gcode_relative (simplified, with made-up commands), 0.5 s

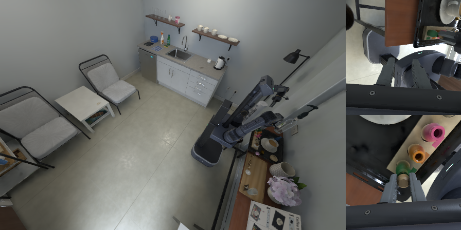R 334 124 1094, 0 0 -100, -76 -65 0, 21. L 321 418 1215, 0 -57 -82, 0 -82 57, 31. Base. Camera -259 -1094 2167, -27 55 -79, 83 54 9

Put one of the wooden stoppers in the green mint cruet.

T1 G91 G1 X-1.0 Y0.3 Z-6.6 A0.0 B0.0 C0.0 S0.3
